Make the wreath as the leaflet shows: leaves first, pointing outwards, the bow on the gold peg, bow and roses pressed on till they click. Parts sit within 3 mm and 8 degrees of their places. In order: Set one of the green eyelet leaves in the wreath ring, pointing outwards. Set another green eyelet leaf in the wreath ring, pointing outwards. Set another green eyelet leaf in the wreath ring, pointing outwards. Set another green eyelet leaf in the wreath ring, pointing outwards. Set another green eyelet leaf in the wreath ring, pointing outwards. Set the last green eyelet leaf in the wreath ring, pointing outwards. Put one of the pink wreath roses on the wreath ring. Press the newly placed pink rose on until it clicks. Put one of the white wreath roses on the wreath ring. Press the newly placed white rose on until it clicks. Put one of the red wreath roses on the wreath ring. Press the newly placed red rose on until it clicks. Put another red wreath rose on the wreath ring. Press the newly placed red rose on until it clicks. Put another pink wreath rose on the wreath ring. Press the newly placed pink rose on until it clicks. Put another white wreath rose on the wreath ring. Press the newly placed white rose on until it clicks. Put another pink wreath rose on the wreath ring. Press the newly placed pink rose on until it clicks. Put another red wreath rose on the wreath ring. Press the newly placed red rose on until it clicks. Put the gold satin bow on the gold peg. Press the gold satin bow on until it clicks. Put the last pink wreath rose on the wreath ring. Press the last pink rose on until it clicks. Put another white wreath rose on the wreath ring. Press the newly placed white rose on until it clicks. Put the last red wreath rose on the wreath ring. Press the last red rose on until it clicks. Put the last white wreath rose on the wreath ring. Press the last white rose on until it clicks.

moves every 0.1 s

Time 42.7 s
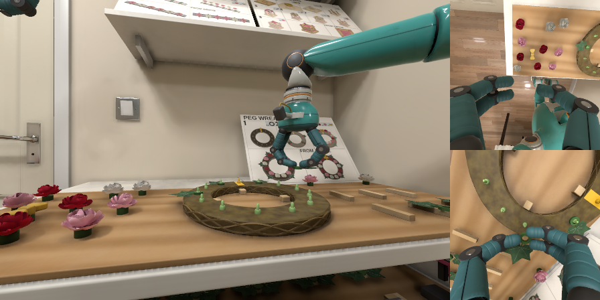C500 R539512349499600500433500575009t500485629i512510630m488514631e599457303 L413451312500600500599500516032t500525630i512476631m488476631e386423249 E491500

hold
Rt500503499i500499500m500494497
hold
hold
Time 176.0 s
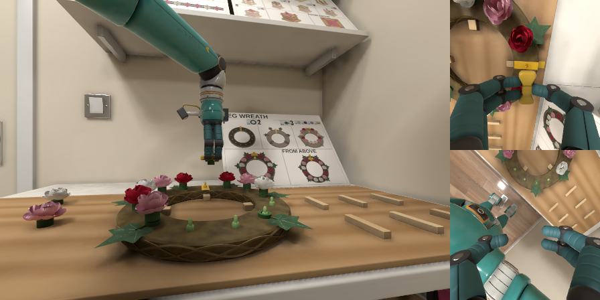C500 R525455286500600500559501581049t500467630i512532631m488532631e595422285 L490508357500600500483500599014t500518630i512487631m488487631e452447293 E491500

hold
hold
hold
L497506499500501500500
L493512498500502500500
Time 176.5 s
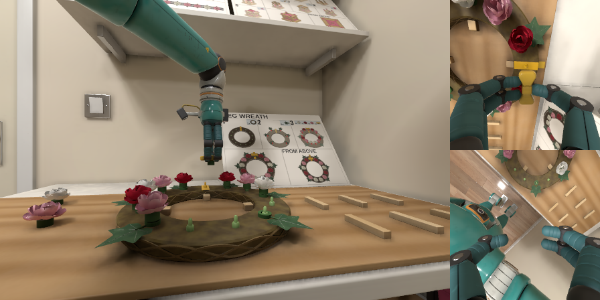C500 R525455286500600500559501581049t500467630i512532631m488532631e595422285 L490509357500600500484500599014t500518630i512487631m488487631e451447293 E491500

L492517498
L493517499500501500500
L495516499500501500500
L497512499
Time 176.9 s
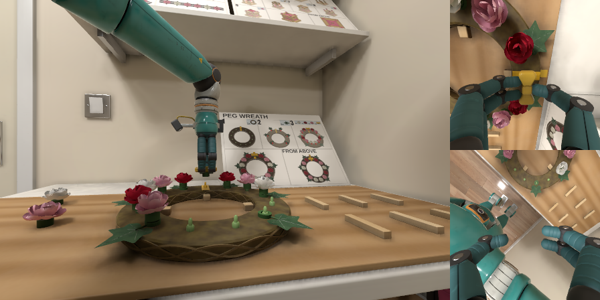C500 R525455286500600500559501581049t500467630i512532631m488532631e595422285 L487516356500600500486500599014t500518630i512487631m488487631e447448294 E491500

L499508500
L500506500
L501506500
L500506500
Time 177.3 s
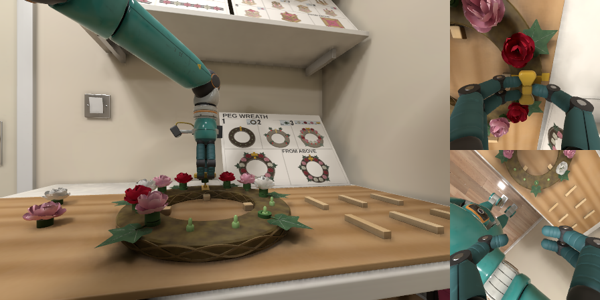C500 R525455286500600500559501581049t500467630i512532631m488532631e595422285 L486519356500600500486500599014t500518630i512487631m488487631e446449294 E491500

hold
L500501500
hold
hold
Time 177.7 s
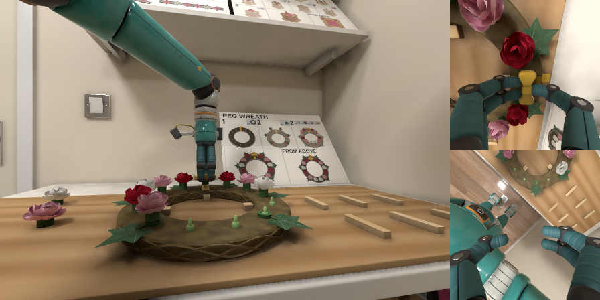C500 R525455286500600500559501581049t500467630i512532631m488532631e595422285 L486520356500600500486500599014t500518630i512487631m488487631e446450294 E491500

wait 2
Lt500501500i500501500m500501500
Lt500502500i500498500m500498500
Lt500503500i500497500m500497500
Lt500504500i500495500m500495500
Lt500507500i500491500m500491500
Li500491500m500491500
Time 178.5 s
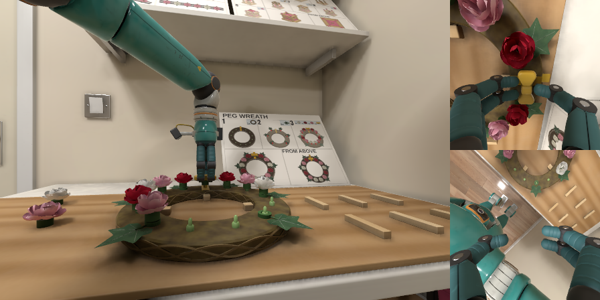C500 R525455286500600500559501581049t500467630i512532631m488532631e595422285 L486520356500600500486500599024t500523630i512482631m488482631e446450294 E491500

Lt500503500
hold
hold
hold
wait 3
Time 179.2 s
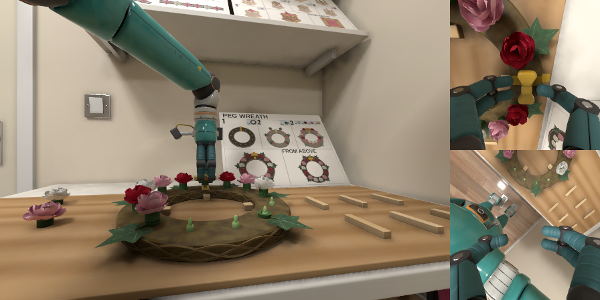C500 R525455286500600500559501581049t500467630i512532631m488532631e595422285 L486520356500600500486500599033t500526630i512475631m488476631e446450294 E491500

L500494500
L500487499
L501485495
L501488490
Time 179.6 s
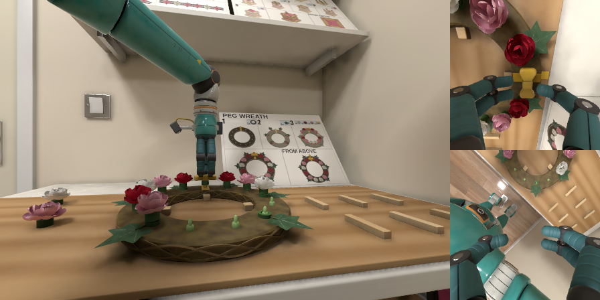C500 R525455286500600500559501581049t500467630i512532631m488532631e595422285 L486517356500600500486500599033t500526630i512475631m488476631e446447293 E491500

L501493487
L501498487e493487495
L501503491e496493497
L500507497e498499499
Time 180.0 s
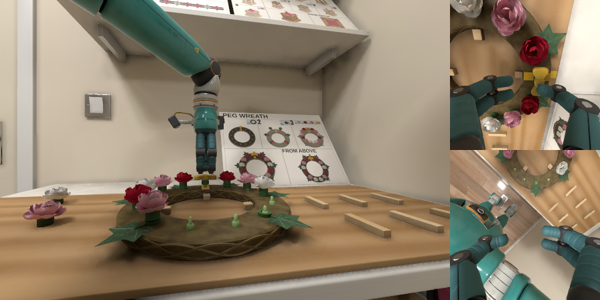C500 R525454286500600500559501581049t500467630i512532631m488532631e595422285 L487514350500600500486500599033t500526630i512475631m488476631e443442292 E491500

L500510500
L500511500
L500510500
L500512499t500501501
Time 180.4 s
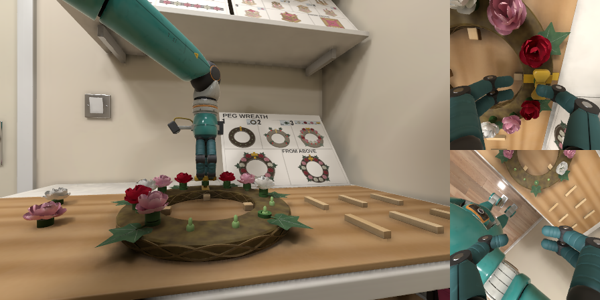C500 R525455286500600500559501581049t500467630i512532631m488532631e595422285 L487517351500600501486499599032t500524628i512475631m488476631e443443292 E491500

L500512499499501500500
Lt500502503
Lt500502505
Lt500503506
L501508498t500508506i500496500m500495500
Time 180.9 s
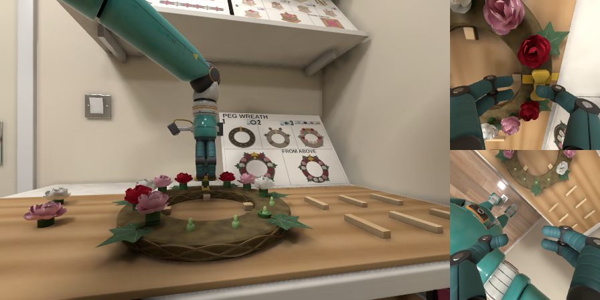C500 R525455286500600500559501581049t500467630i512532631m488532631e595422285 L487518351500600502486498599031t500524626i512475631m488476631e442443292 E491500

L501500497t500514506i500492500m500492500
L500491497t500516506
L494482497499503500500t500514505
L486476493499506500500t500505501
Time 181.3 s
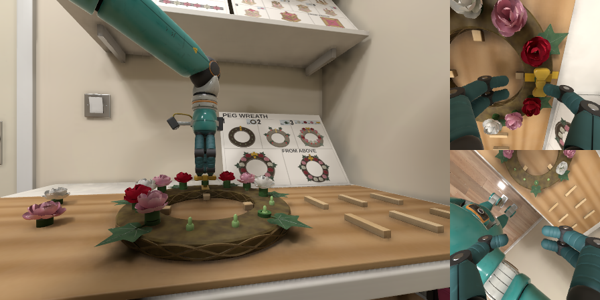C500 R525455286500600500559501581049t500467630i512532631m488532631e595422285 L486514349500600501488499599053t500538633i512468631m488468631e441440291 E491500

L473483483499511500500t500497498
L461494475500516500500t500494497
L453500471500520500500
L450500470499521500500e448486477
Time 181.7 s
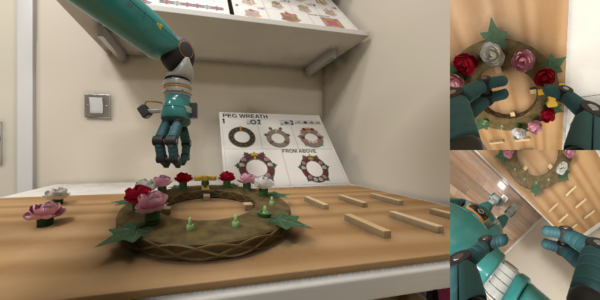C500 R525454286499600500559501581049t500467630i512532631m488532631e595422285 L471509340500600501511499599050t500535630i512467631m488468631e423433285 E491500

L450500469499521500500e449490474
L450500469500522500500e450495472
L450500469499522500500e451499469
L451501469499521500500e454503468
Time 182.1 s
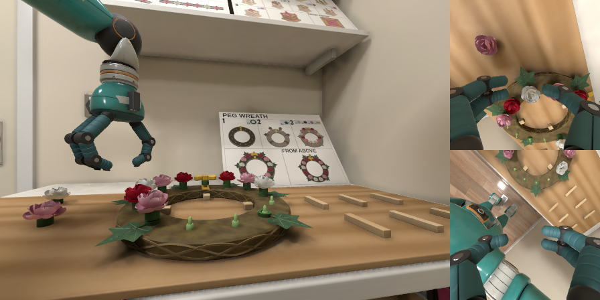C500 R525454286499600500559501581049t500467630i512532631m488532631e595422285 L448509326500600501542499591049t500534630i512467631m488468631e401430272 E491500

L455503471499519500500e459505468
L461506475499516501500
L475512484500511501500
L488516493500505500500
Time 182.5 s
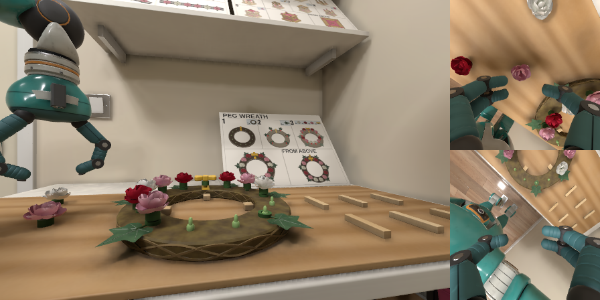C500 R525454286500600500559501581049t500467630i512532631m488532631e595422285 L432512316500600500563499578049t500534630i512467631m488468631e386433261 E491500

L496511499
L499504500
hold
hold
hold
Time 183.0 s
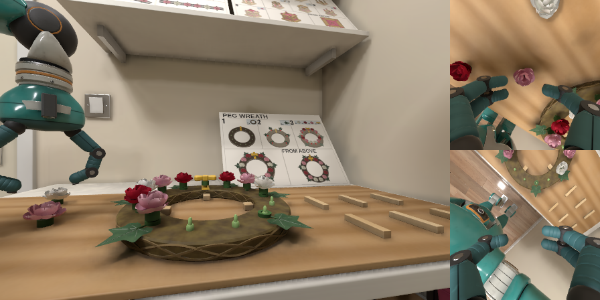C500 R525454286500600500559501581049t500467630i512532631m488532631e595422285 L431515315500600500564500577049t500534630i512467631m488468631e385434260 E491500

L501509499
L501518499500501501500
L501524499
L500525499
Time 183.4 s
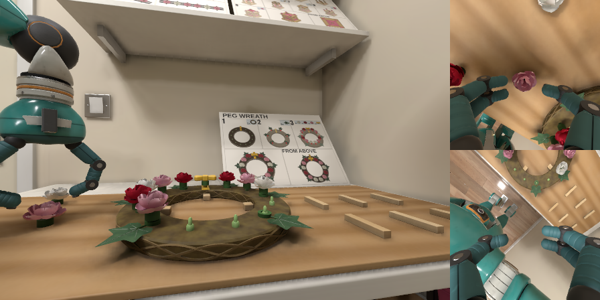C500 R525455286500600500559501581049t500467630i512532631m488532631e595422285 L431522315499600500564500577049t500534630i512467631m488468631e385436263 E491500

L500523500e502506507
L500519500e503504506
L500511500
hold
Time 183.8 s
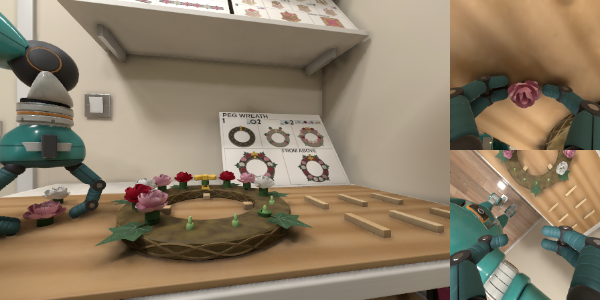C500 R525454286500600500559501581049t500467630i512532631m488532631e595422285 L431529315499600500564500577049t500534630i512467631m488468631e386438265 E491500

hold
hold
L500500500t500492500i500509500m500509500
L500499500t500489500i500513500m500512500
Li500512500m500512500
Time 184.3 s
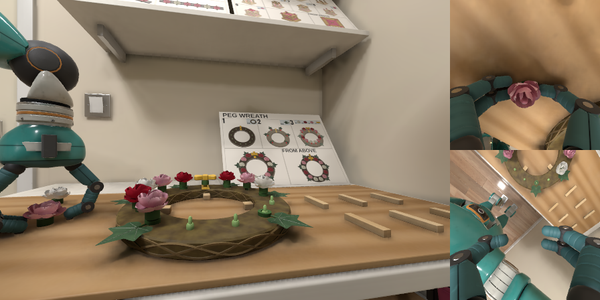C500 R525454286500600500559501581049t500467630i512532631m488532631e595422285 L431529315500600500564500577033t500526630i512476631m488476631e386438265 E491500

Lt500489500i500512500m500512500
Lt500491500i500511500m500512500
Lt500493500i500505500m500505500
Lt500494500i500505500m500505500
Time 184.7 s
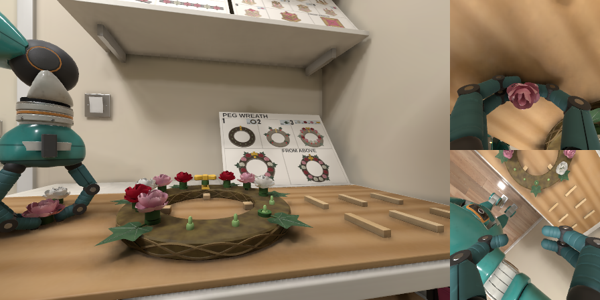C500 R525454286500600500559501581049t500467630i512532631m488532631e595422285 L431529315500600500564500577013t500516630i512486631m488486631e386438265 E491500

Lt500503499i500502499m500502499
Lt500501498i500505498m500505498
hold
Li500503499m500503499
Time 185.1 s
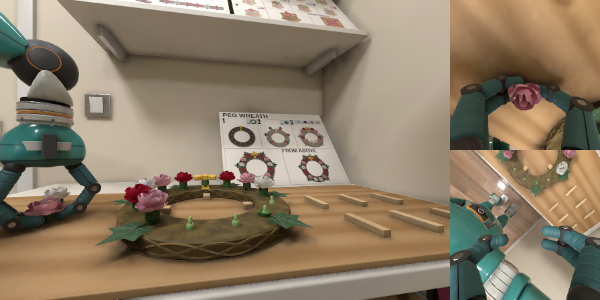C500 R525454286500600500559501581049t500467630i512532631m488532631e595422285 L431529315500600500564500577010t500517628i512490629m488490630e386438265 E491500

L500498500i500502500m500502500
L500491500t500499500m500502500
L501482500t500498500i500502500
L503467500500501500500t500497499m500503499
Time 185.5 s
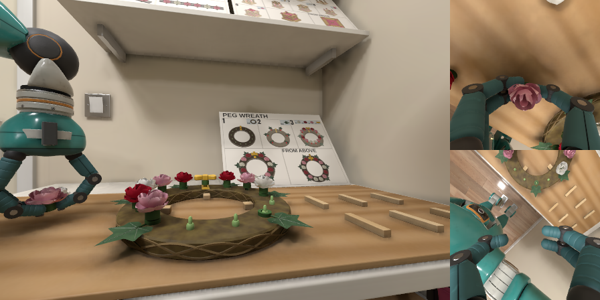C500 R525454286500600500559501581049t500467630i512532631m488532631e595422285 L432523315500600500564500576009t500517629i512491630m488491630e386437264 E491500

L508456500499505500500i500502499
L523464499499513500500t500496499i500504499m500504499e511485501
L537480498500520500500e519487511
L545492497500525500500e524491518
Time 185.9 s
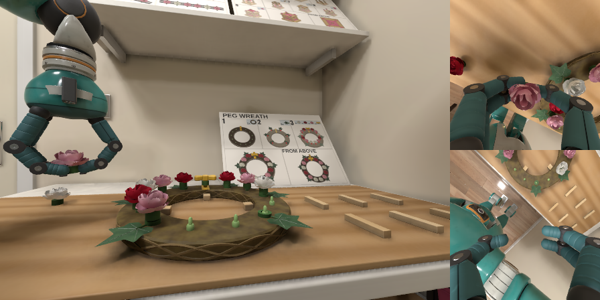C500 R525454286500600500559501581049t500467630i512532631m488532631e595422285 L443510314500600500580500560007t500516629i512492630m488492630e390431264 E491500

L549498497500527500500t500497499e526495521
L549500497500528500500t500498499i500502499m500502499e529498523
L549500497500528499500t500499499i500501499e530499522
L549500497500527499500e531500521
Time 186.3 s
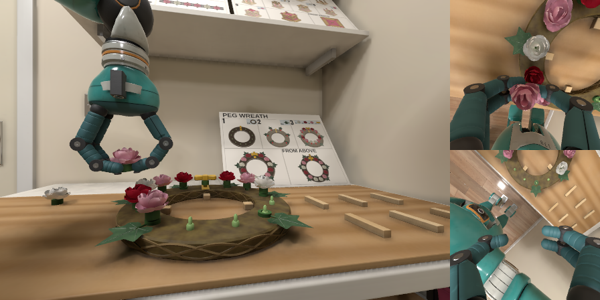C500 R525454286500600500559500581049t500467630i512532631m488532631e595422285 L465510313500600500598500522008t500517629i512492630m488492630e403430273 E491500

L550501496500527499500t500499500i500501500m500501500e535501521
L549501496500528500500
L549500497500528500500
L549500497500527499500
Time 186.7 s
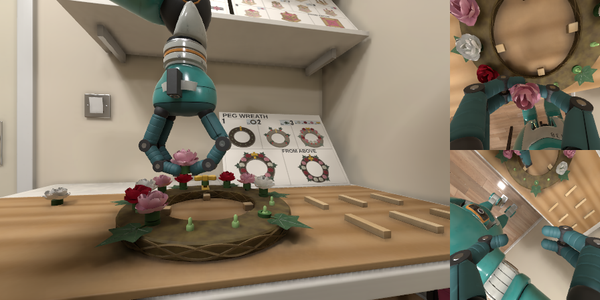C500 R525455286500600500559501581049t500467630i512532631m488532631e595422285 L487510311499600500598501479008t500517630i512492631m488491631e419431282 E491500

L548500497500527499500i500501499
L544500497500525500500t500500499e537506511
L540500497500522500500e534504507
L530499498500517499500
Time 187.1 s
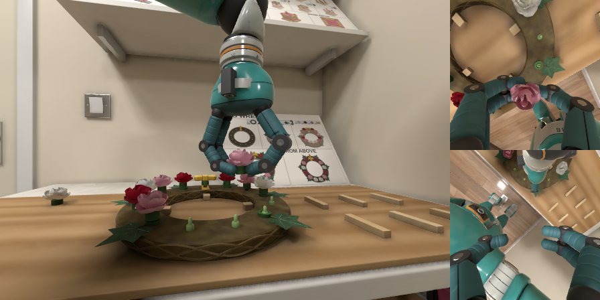C500 R525455286500600500559501581049t500467630i512532631m488532631e595422285 L505510310499600500584501446008t500517629i512492630m488492631e435434287 E491500

L520500499500511499500t500499500
L512500500501507499500
L508500500501505500500
L506500500500503500500
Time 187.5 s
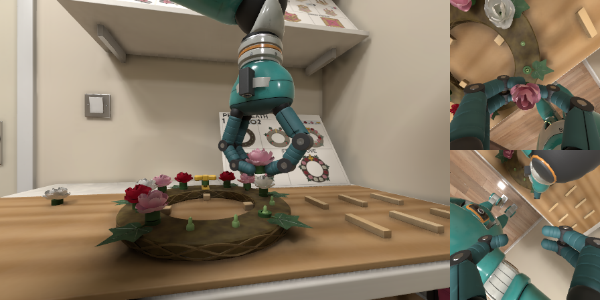C500 R525454286500600500559501581049t500467630i512532631m488532631e595422285 L510510310500600500578501438008t500517629i512492630m488492631e440435289 E491500

L504500499
hold
L500500500
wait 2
L500500500500501500500
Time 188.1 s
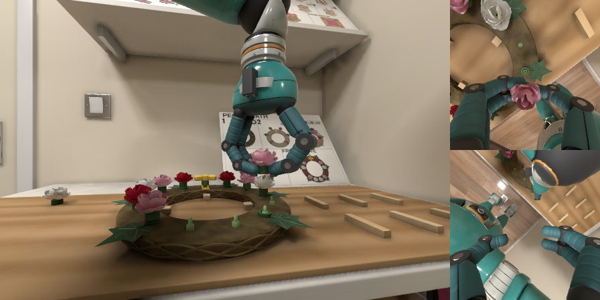C500 R525454286500600500559501581049t500467630i512532631m488532631e595422285 L511510309500600500578500437008t500517630i512492630m488492631e441436289 E491500

hold
L500500500500500500500
Li500499500
hold
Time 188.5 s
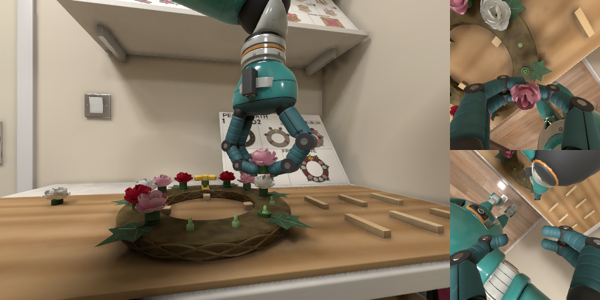C500 R525454286500600500559501581049t500467630i512532631m488532631e595422285 L511510309500600500577500437009t500517630i512492630m488492631e441436289 E491500

hold
L500508501i500501500
L500516503m500501499
L500520503t500498499i500502500m500502499
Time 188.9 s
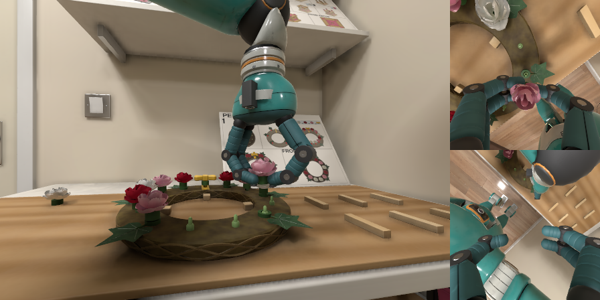C500 R525454286500600500559501581049t500467630i512532631m488532631e595422285 L511514310500600500577500437008t500517629i512492630m488492631e441438290 E491500

L501519503
L500516502t500498500
L500511501
L500508500
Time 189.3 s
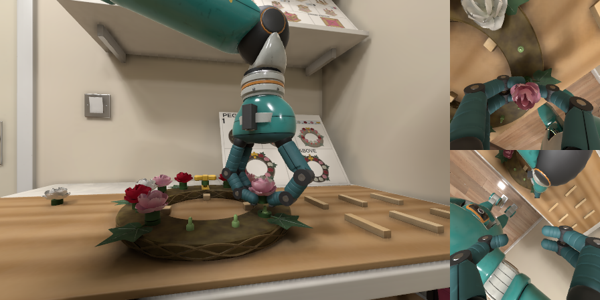C500 R525454286500600500559501581049t500467630i512532631m488532631e595422285 L511521311500600500577500437008t500517630i512492631m488492631e442441291 E491500

L500506500
L500505500
L500505500
Lm500501500
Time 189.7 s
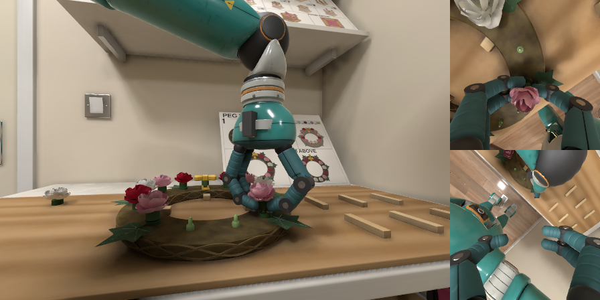C500 R525454286500600500559501581049t500467630i512532631m488532631e595422285 L511522311500600500577500437007t500516629i512492630m488492630e442442292 E491500

L500503500
hold
hold
hold
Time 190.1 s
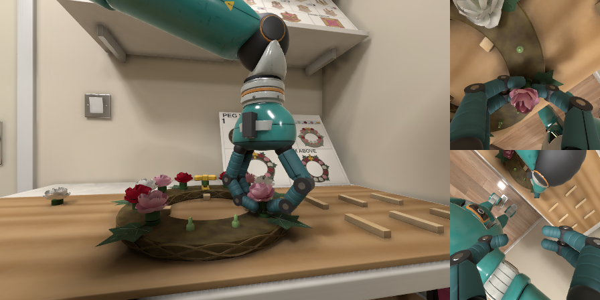C500 R525454286500600500559501581049t500467630i512532631m488532631e595422285 L511523311500600500577500437007t500516629i512493630m488492631e442443292 E491500

L500499501
L500496501
L500495500
L500495500
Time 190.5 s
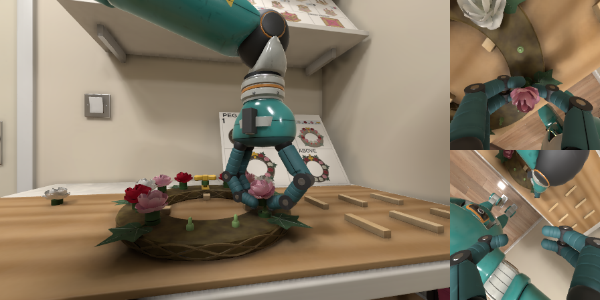C500 R525454286500600500559501581049t500467630i512532631m488532631e595422285 L511521311500600500577500437007t500516630i512492631m488492631e442442292 E491500

L500497500
hold
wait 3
L501501500
L502502500
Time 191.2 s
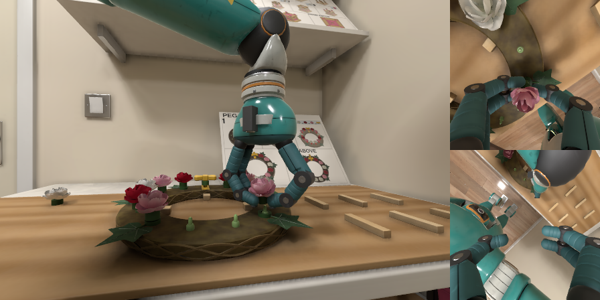C500 R525454286500600500559501581049t500467630i512532631m488532631e595422285 L512521311500600500577500437007t500516630i512492631m488492631e442442292 E491500

L501502500
L500502500
L500503500
L500504500
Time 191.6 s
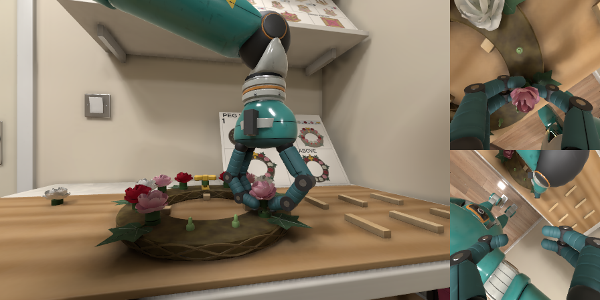C500 R525454286500600500559501581049t500467630i512532631m488532631e595422285 L512522311500600500577500437007t500516630i512492631m488492631e443442292 E491500

L500505500
L500504500
L500503500e502498499
hold
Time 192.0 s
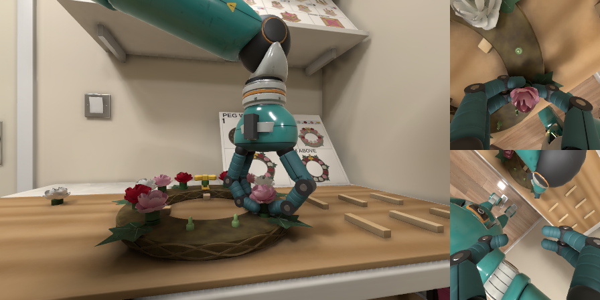C500 R525454286500600500559501581049t500467630i512532631m488532631e595422285 L512523311500600500577500437007t500516629i512492631m488492631e443442292 E491500

hold
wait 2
Li500501500
Lt500499500i500501500m500501500
Lt500502500i500498500m500498500
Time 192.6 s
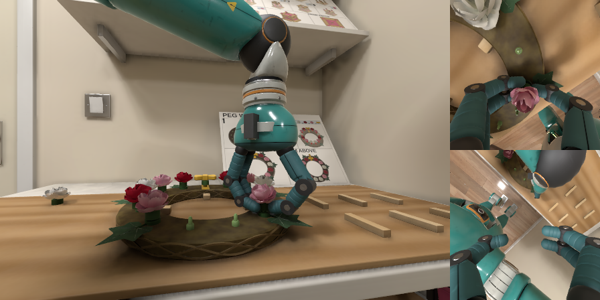C500 R525454286500600500559501581049t500467630i512532631m488532631e595422285 L512523311500600500577500437007t500516629i512492631m488492631e443442292 E491500

Lt500503500i500497500m500497500
Lt500505500i500495500m500495500
Lt500508500i500488500m500488500
Lt500514501i500482500m500479500
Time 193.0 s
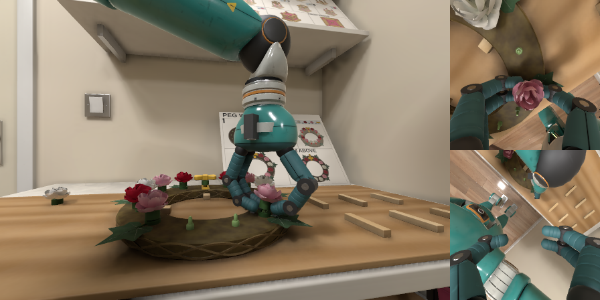C500 R525454286500600500559501581049t500467630i512532631m488532631e595422285 L512523311500600500577500437017t500521630i512487631m488487631e443442292 E491500

Lt500514503i500479500m500478500
Lt500509501i500485500m500486500
Li500492500
Lm500499500
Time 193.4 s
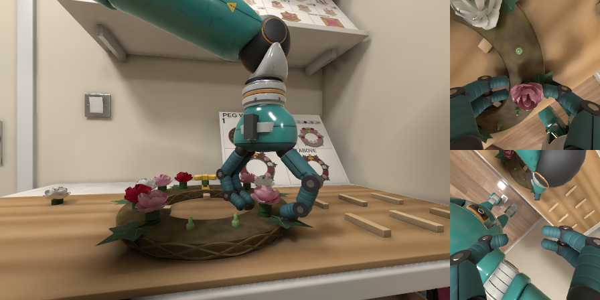C500 R525454286500600500559501581049t500467630i512532631m488532631e595422285 L512523311500600500577500437049t500534631i512468631m488467631e443442292 E491500

Lt500500499
hold
hold
L500493500
L500485500
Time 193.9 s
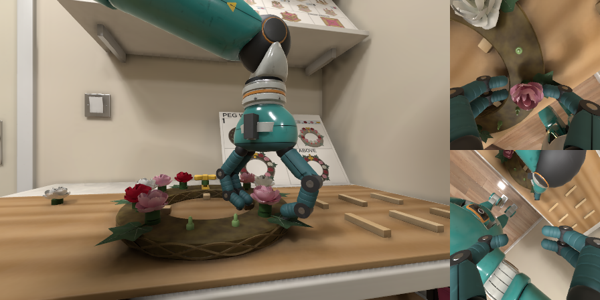C500 R525454286500600500559501581049t500467630i512532631m488532631e595422285 L512522311500600500577500437049t500534630i512467631m488467631e443442292 E491500

L500477500
L499473501
L493479506
L487490511
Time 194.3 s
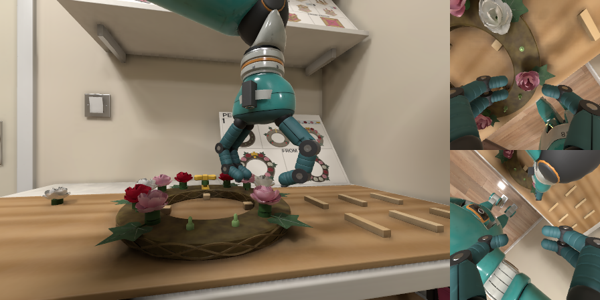C500 R525454286500600500559501581049t500467630i512532631m488532631e595422285 L511513311500600500577500437049t500534630i512467631m488467631e441438290 E491500

L486496512
L487500511
L492504506
L498507502
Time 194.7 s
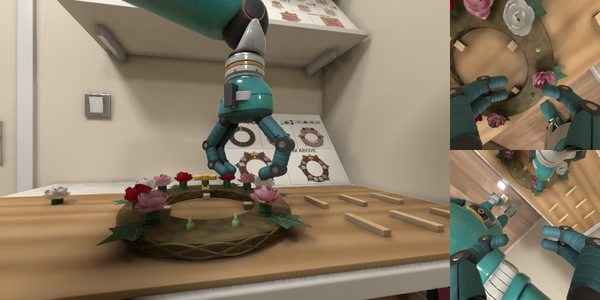C500 R525454286500600500559501581049t500467630i512532631m488532631e595422285 L506512316500600500577500437049t500534630i512467631m488467631e437439290 E491500

L500510500
L500511499
L500511499
L499513500t500501502
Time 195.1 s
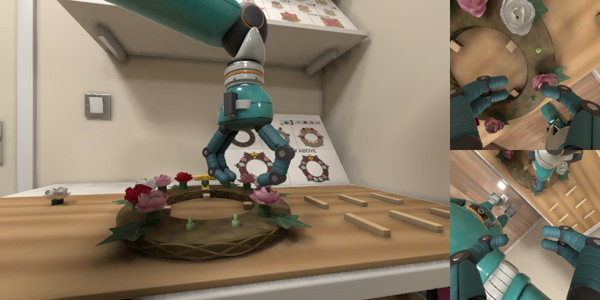C500 R525454286500600500559500581049t500467630i512532631m488532631e595422285 L506515316501600500577499437047t500532627i512467631m488467631e437440291 E491500

hold
Lt500503505
Lt500503506
Lt500504506
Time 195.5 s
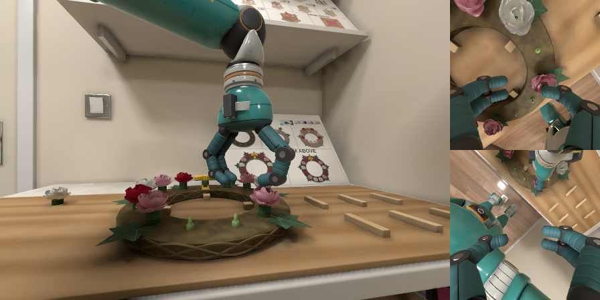C500 R525454286500600500559501581049t500467630i512532631m488532631e595422285 L506515316502600499577498437047t500532627i512467631m488467631e436441291 E491500

L499509500t500504507
L499503500
L497495500t500505507e502491496
L489489497501501502500
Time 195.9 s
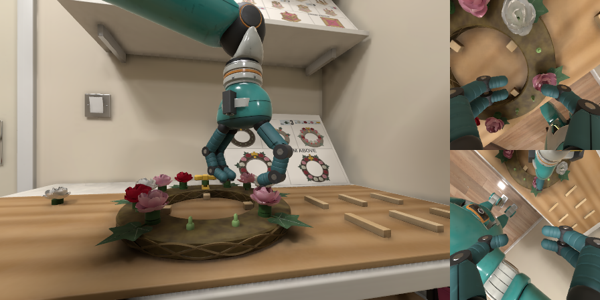C500 R525454286500600500559501581049t500467630i512532631m488532631e595422285 L505514316501600499578499437049t500534632i512467631m488467631e436439290 E491500

L479485493501503501500
L462488490501505500500t500499498
L448496487500506500500t500497496
L441500485500507500500e445496481
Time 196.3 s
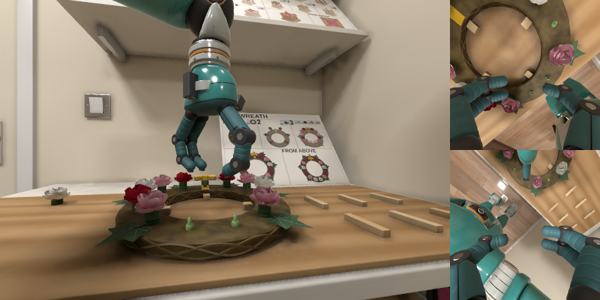C500 R525454286499600500559501581049t500467630i512532631m488532631e595422285 L490510312501600500573500432050t500535632i512467631m488467631e421436286 E491500

L440500484500508501500e445497476
L440500483500508501500e446501472
L440501483499507500500e447505468
L439500484499507500500e450507464
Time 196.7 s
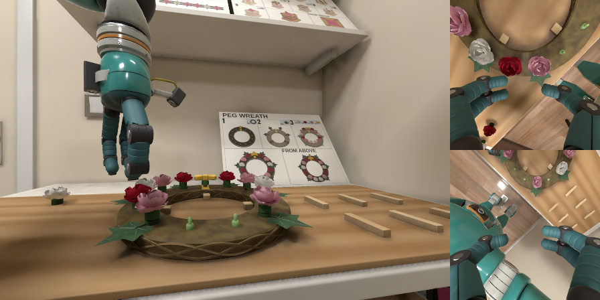C500 R525454286499600500559501581049t500467630i512532631m488532631e595422285 L463510305501600501565500424049t500533630i512467631m488467631e396436273 E491500

L439500484499508501500e452509460
L439500483500508501500e457511456
L439500484500507501500e460513452
L440500484500507500500e466514450
